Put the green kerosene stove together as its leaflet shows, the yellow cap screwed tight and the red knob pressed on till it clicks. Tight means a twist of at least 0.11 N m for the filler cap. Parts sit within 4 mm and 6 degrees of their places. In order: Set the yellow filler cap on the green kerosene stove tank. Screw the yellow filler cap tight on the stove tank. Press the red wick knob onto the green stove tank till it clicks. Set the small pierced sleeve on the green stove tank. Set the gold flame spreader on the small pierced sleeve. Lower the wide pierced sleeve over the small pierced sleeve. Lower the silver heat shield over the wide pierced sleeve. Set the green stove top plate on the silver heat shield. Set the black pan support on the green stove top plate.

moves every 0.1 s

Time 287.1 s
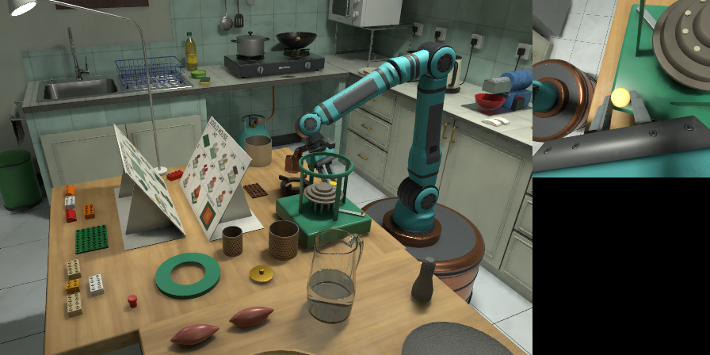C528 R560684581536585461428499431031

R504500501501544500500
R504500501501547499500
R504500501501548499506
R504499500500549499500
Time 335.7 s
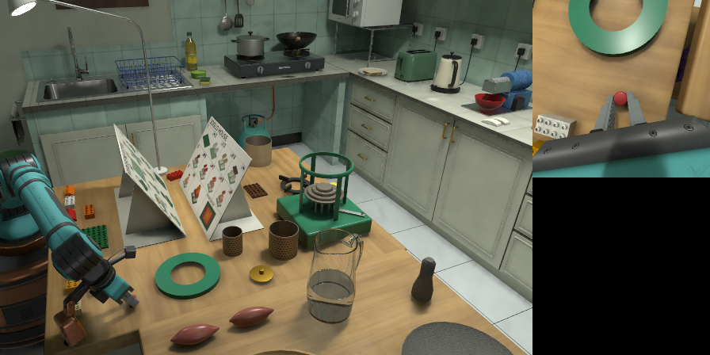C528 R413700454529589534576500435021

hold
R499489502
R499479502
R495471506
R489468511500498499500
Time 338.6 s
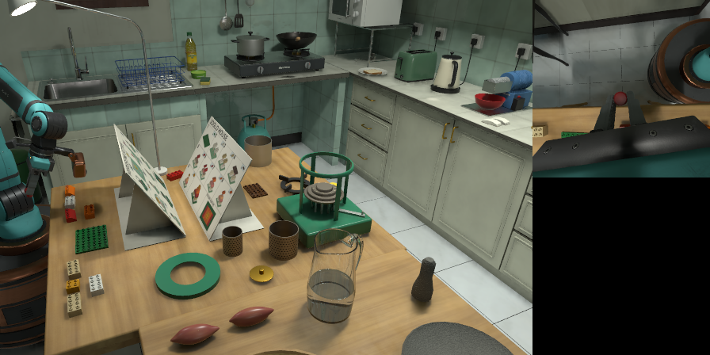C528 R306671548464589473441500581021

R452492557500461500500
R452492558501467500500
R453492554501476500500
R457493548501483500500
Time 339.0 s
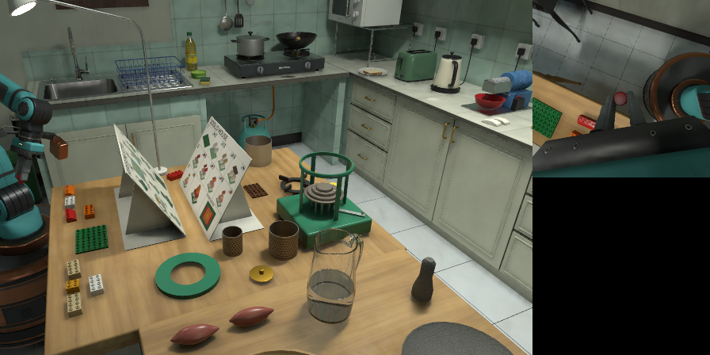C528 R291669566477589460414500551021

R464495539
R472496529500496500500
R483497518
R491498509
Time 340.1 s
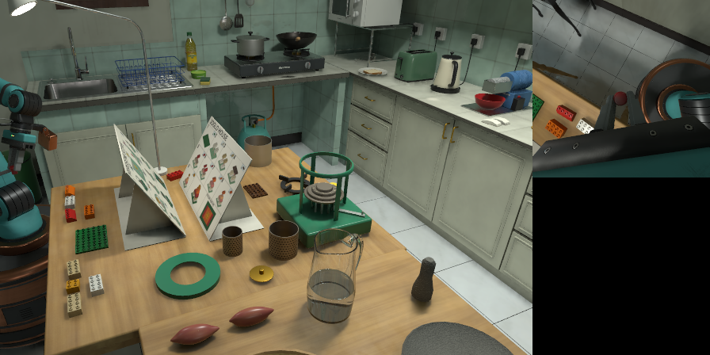C528 R281667578480589459410500544021

R500500499
R500500499
hold
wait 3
B501502499
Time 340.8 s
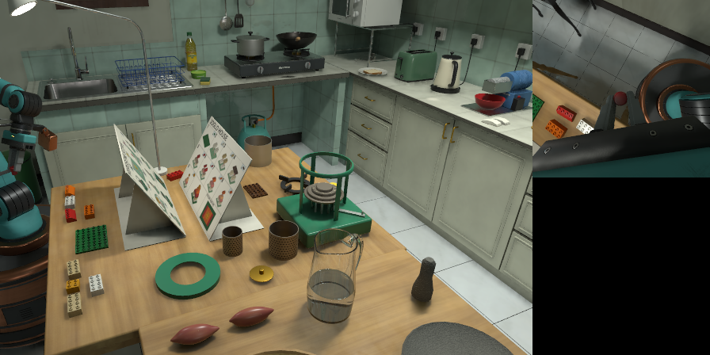C528 R281668577480589459410500544021

B502505498
B503509497
B504512496
B505515495
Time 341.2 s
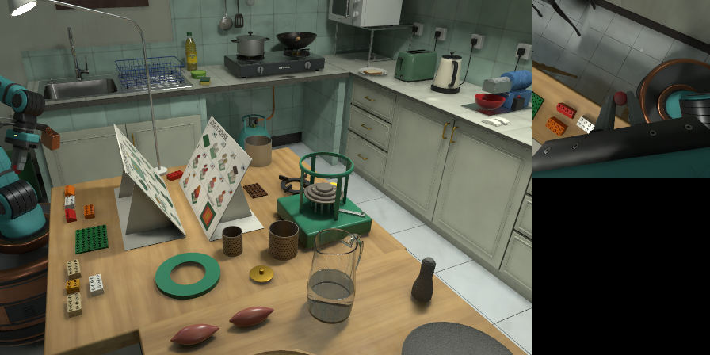C528 R283668580480589459410500544021

B507519494
B508522493
B509525491
B510528490
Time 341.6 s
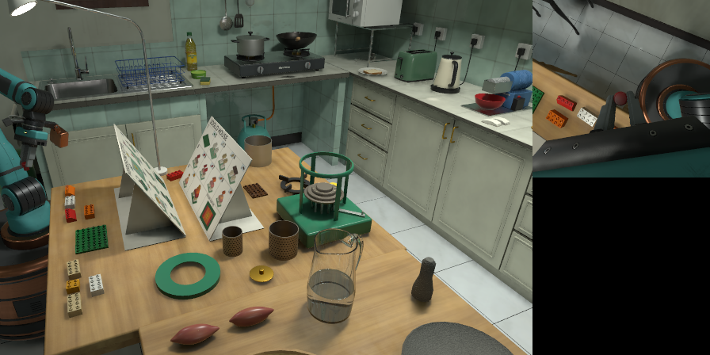C528 R288668587479589460412500547021

B511531489
B512534488
B513537487
B514540487
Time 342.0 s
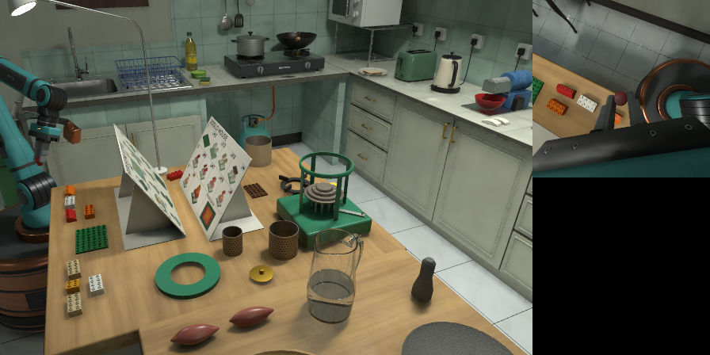C528 R295668597478589460413500550021

B515543486
B516546484
B517548483
B518550483
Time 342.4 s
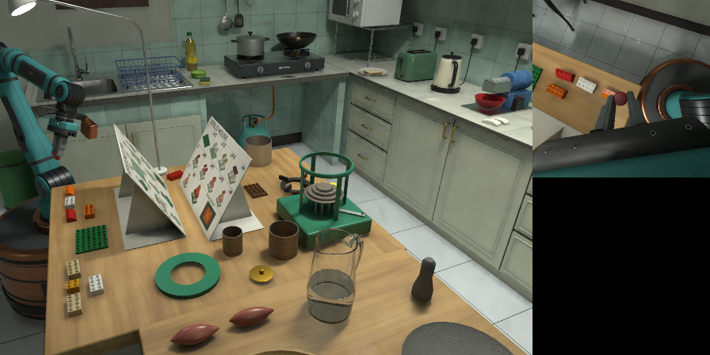C528 R306668610476589461416500554021

B519553482
B520555481
B521557480
B521559479
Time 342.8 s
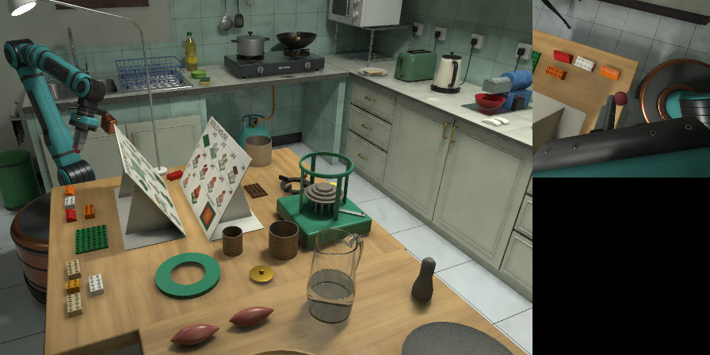C528 R320668625474589463419500559021

B522561479
B523563479
B524565478
B524566477
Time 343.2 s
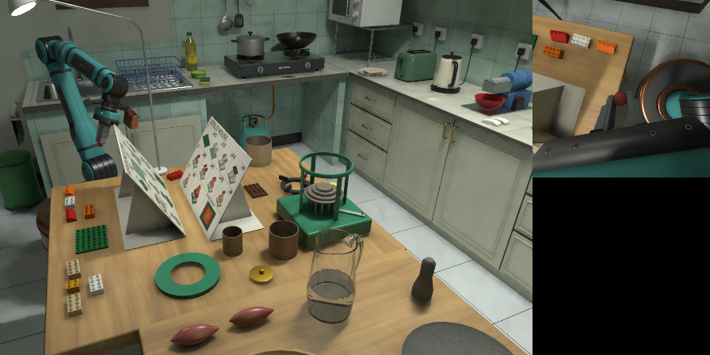C528 R337668641471589465423500564021

B524567477
B525568476
B525569476
B526570476
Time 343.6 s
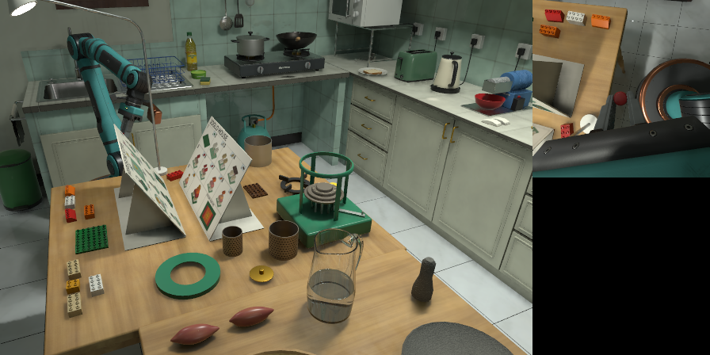C528 R356668657469589467428500569021

B526571476
B526572475
B526572475
B527572475
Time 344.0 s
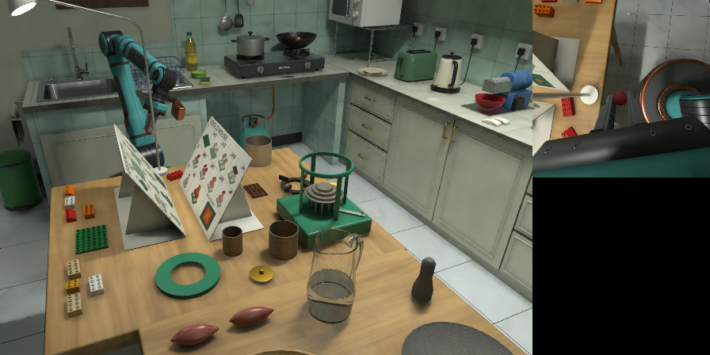C528 R377668672466589469433500574021

B527573475
B527573475
B526572475
B526572475
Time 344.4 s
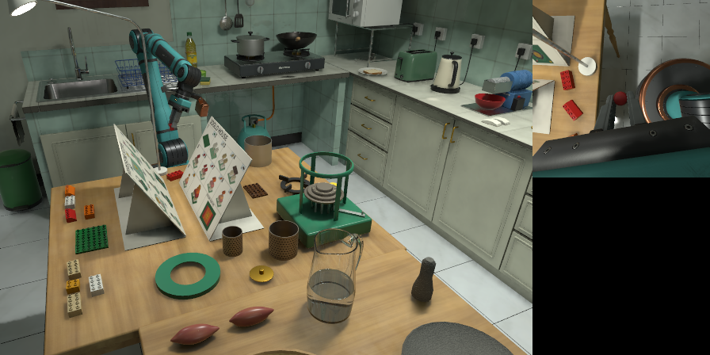C528 R400668686464589472439500579021

B526571475
B526571475
B526570476
B526569476
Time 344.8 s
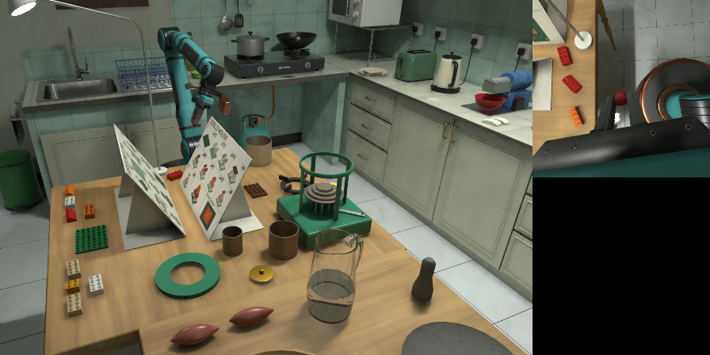C528 R420668696462589474444500583021

B525568477
B524567477
B524566477
B523564478
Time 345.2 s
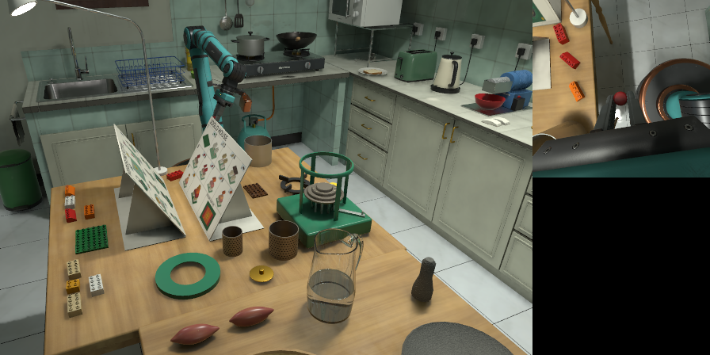C528 R446668707460589477451500587021

B523562479
B522561479
B521559479
B520557480
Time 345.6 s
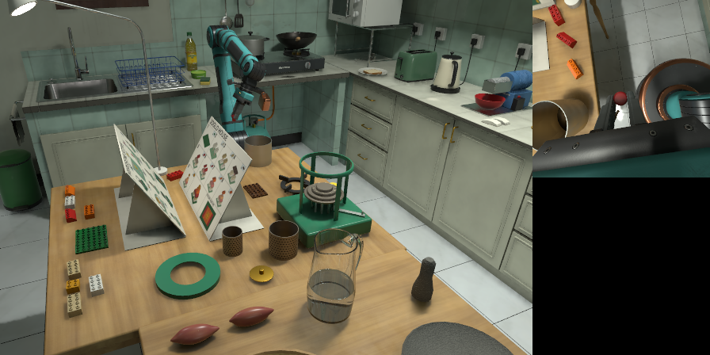C528 R467668714459589480457500590021

B520554481
B519552482
B518550483
B517548484
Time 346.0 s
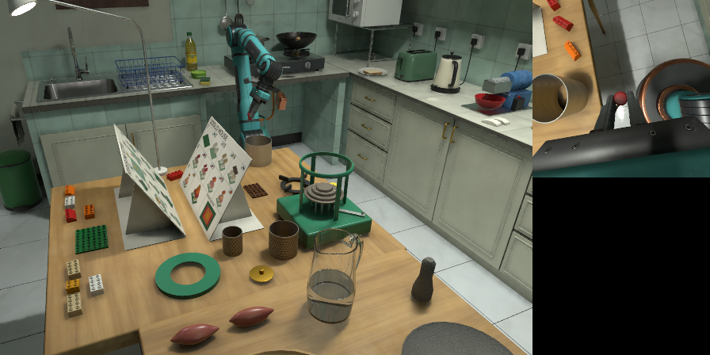C528 R485668719458589482461500592021

B516545485
B515542485
B514539486
B513537487
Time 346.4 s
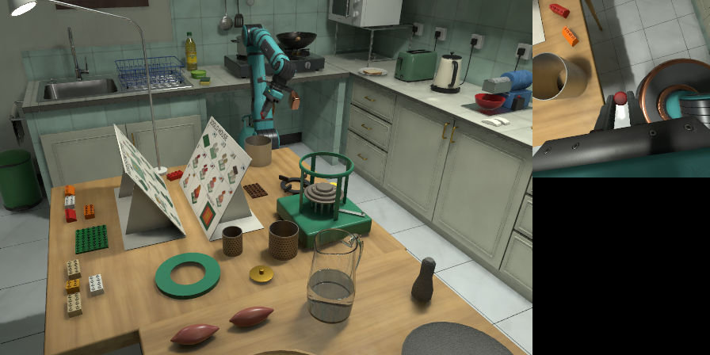C528 R499668722457589484466500594021

B512534489
B511531490
B510527491
B508524491
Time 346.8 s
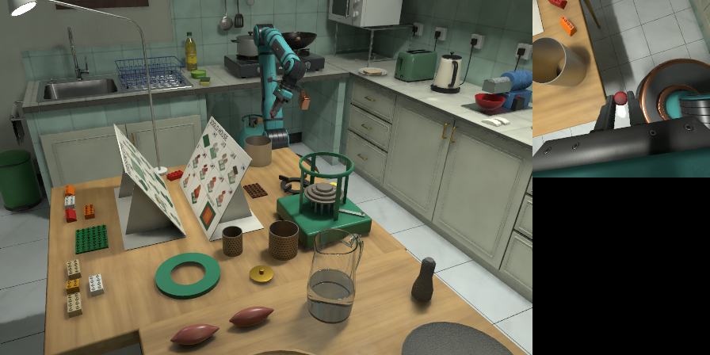C528 R510668724457589485468500595021

B507521492
B506518494
B505515495
B504512496
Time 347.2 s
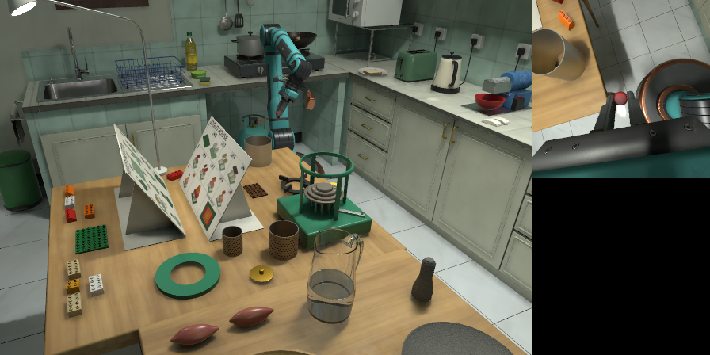C528 R516668725457589486470500595021

B503508497
B502504499
hold
hold
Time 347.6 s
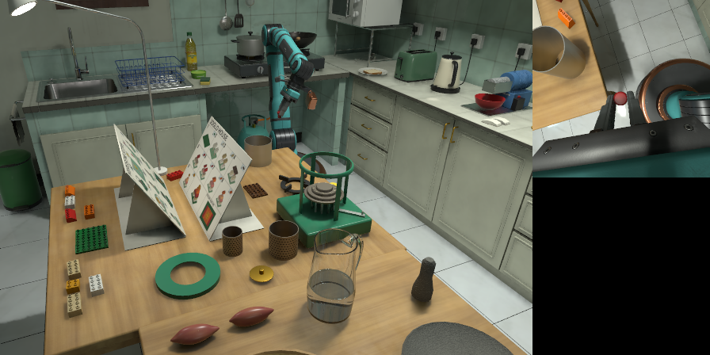C528 R518668725456589486470500596021

hold
B501501499
B503503498
B506505496
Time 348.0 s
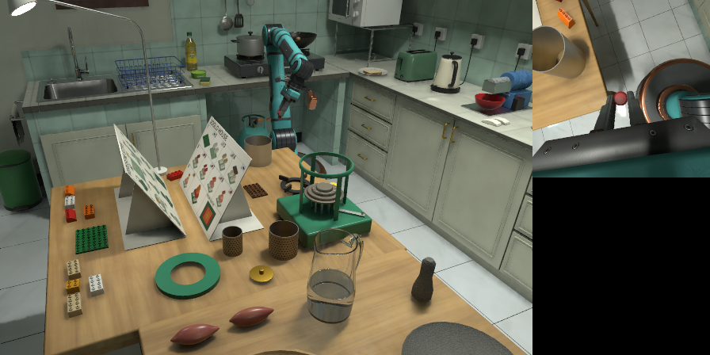C528 R518668725457589486471500596021

B510508494
B513510492
B515512490
B518515487
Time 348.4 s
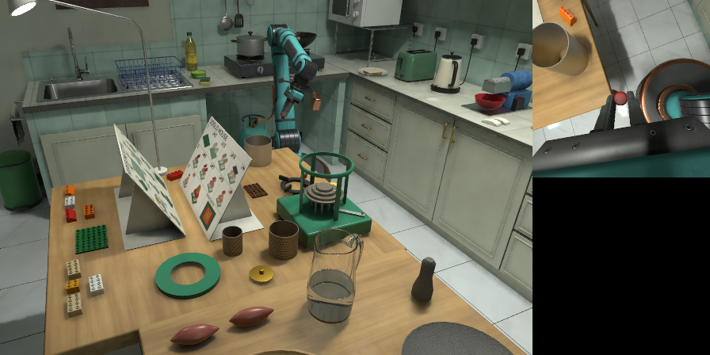C528 R522668722456589488473500596021

B521517485
B524519484
B527521483
B530524481
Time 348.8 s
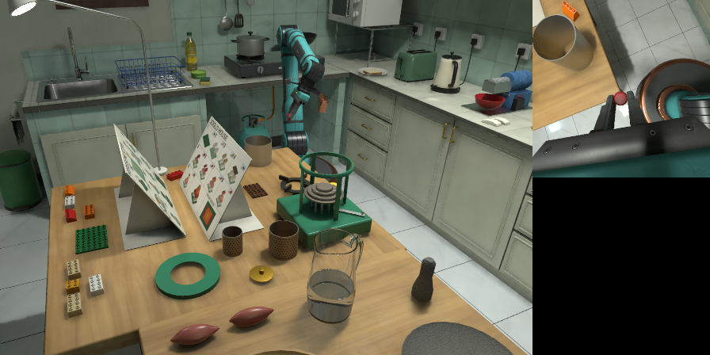C528 R530668715456589490478500598021

B533526478
B535527476
B537529475
B540531474
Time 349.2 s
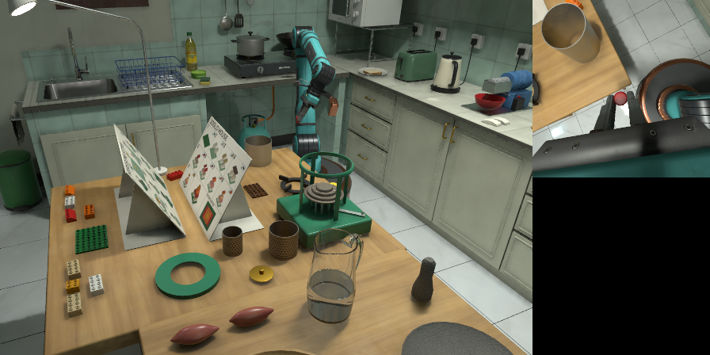C528 R540668706455589493485500599021

B542533472
B544534471
B547536470
B549538468
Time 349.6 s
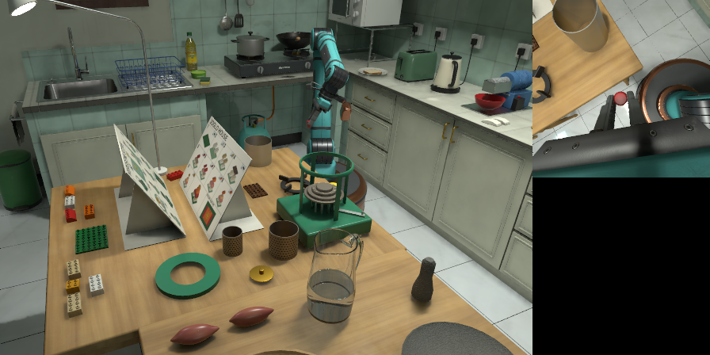C528 R552668693455589497494500600021

B550539466
B552540466
B554541465
B555542464
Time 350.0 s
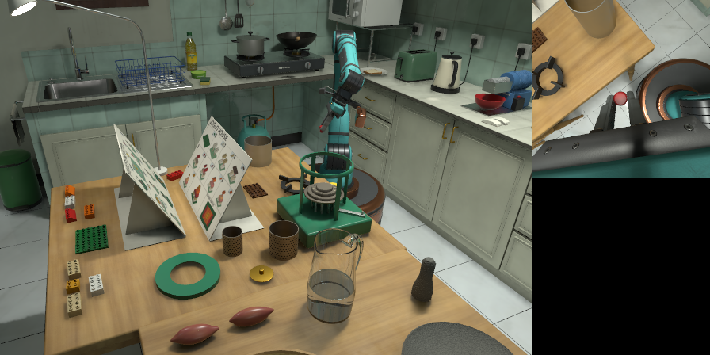C528 R564668677454589502505500600021

B556543463
B558544462
B559544461
B559545461
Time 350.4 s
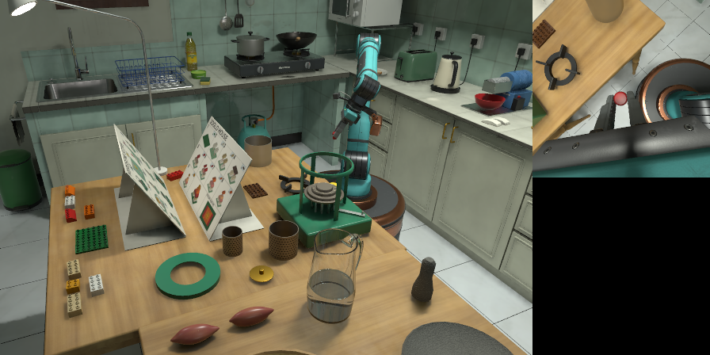C528 R575668657455589507516500599021

B560546461
B561546461
B561546460
B561546460
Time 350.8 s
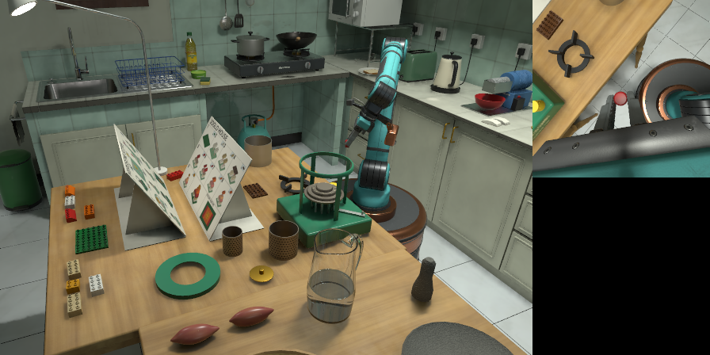C528 R584668636456589512528500596021

B561547460
B561547460
B561546460
B560545460
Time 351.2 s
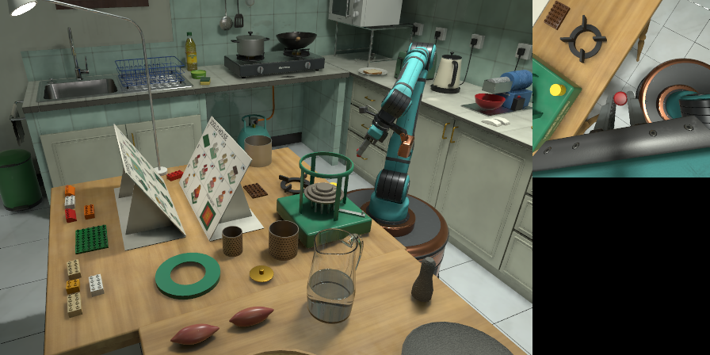C528 R591668614458589518539500592021

B560545461
B559545461
B558545462
B557544463
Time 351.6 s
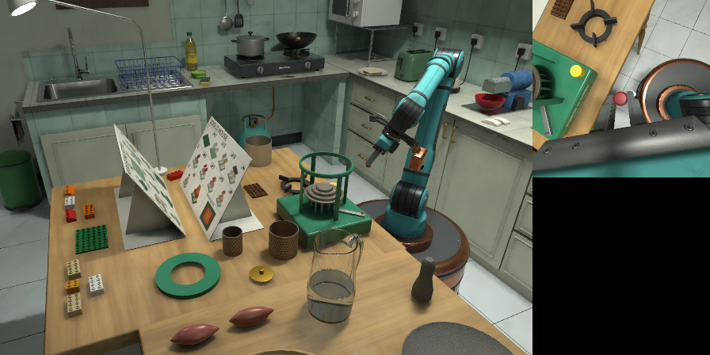C528 R595668591460589522550500587021

B556542463
B555541464
B553540465
B551540466
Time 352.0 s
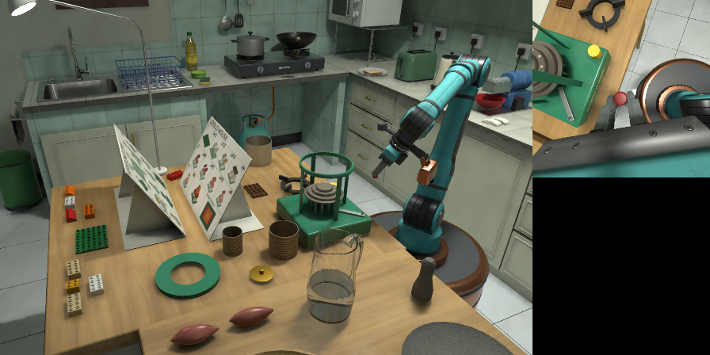C528 R596668571463589527559500581021

B549538467
B547537469
B545535471
B544534472
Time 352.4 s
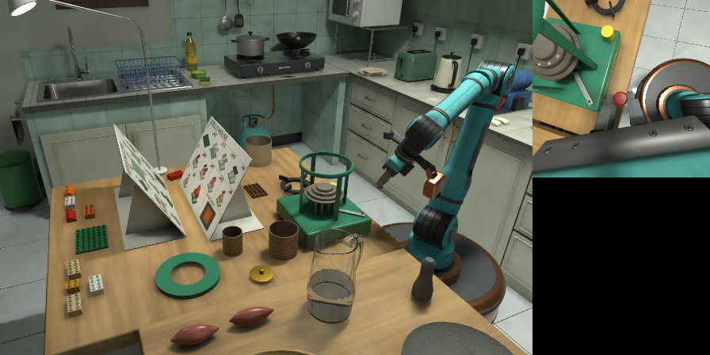C528 R595668553465589530566500575021

B542532473
B539530474
B536528476
B533526477
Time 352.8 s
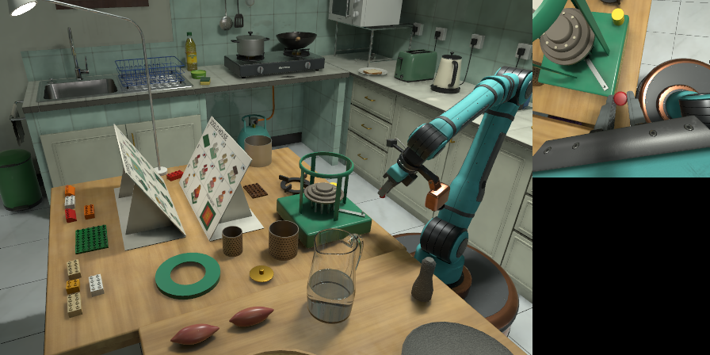C528 R593668538468589532571500570021

B531524479
B528523481
B526521483
B523518485
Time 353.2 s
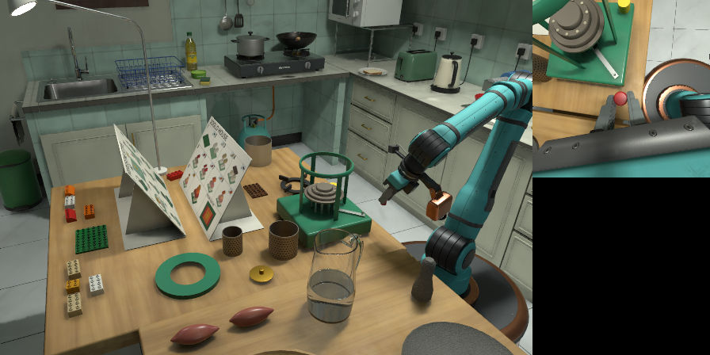C528 R591668527470589534575500566021

B520515487
B517513489
B514511491
B511509493
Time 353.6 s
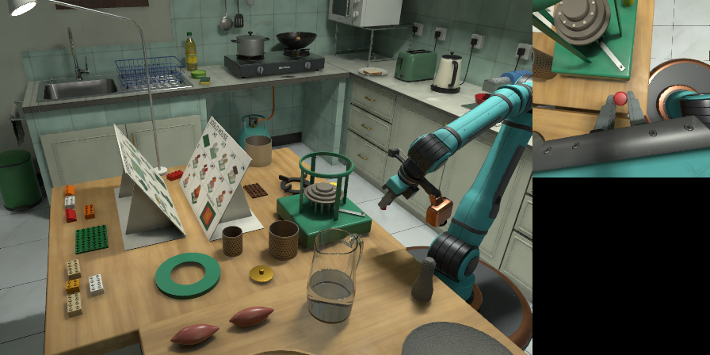C528 R590668522471589535577500564021

B507507494
B504504496
hold
hold
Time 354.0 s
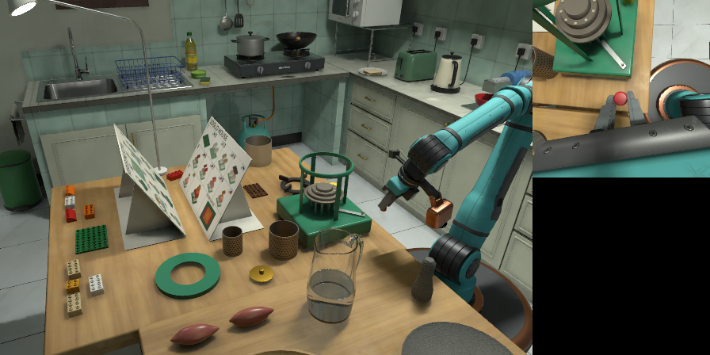C528 R589668520471589535578500563021

hold
hold
R500496509500499500500
R499494518500497500500
R497499527500494500500
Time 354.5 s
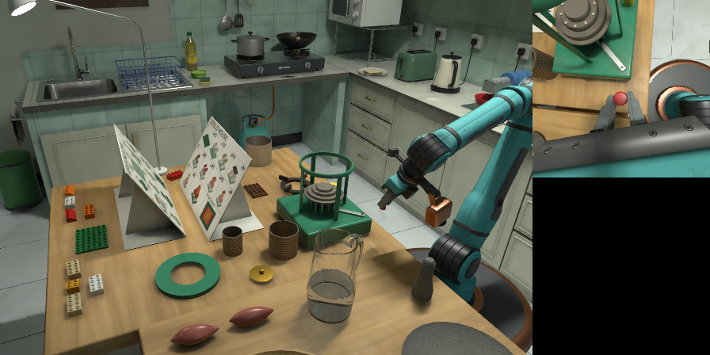C528 R589667522471589535577500564021

R496507532500491500500
R495514529500491500500
R495517522500493500500
R495516514
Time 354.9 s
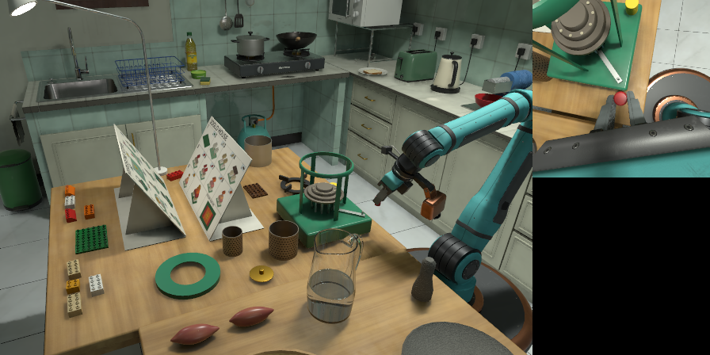C528 R587670531468589532571500570021

R495513508
R496508505
R498505503
hold
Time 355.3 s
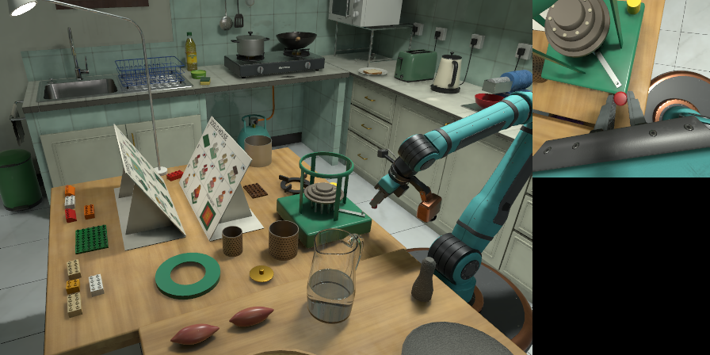C528 R586674533468589531570500571021

hold
hold
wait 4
R493501504
R487503508
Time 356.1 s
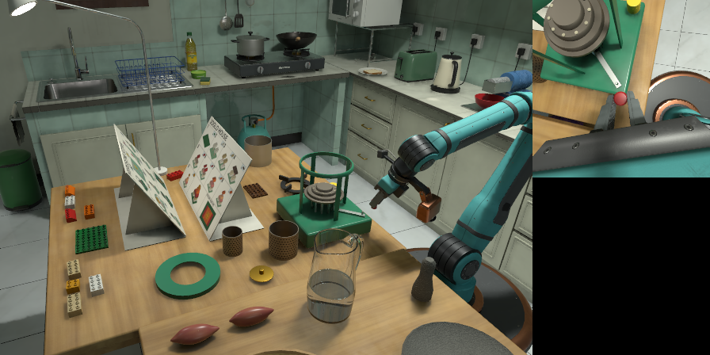C528 R586674534468589531570500572021

R481506511
R481508512
R485510509
R490510506
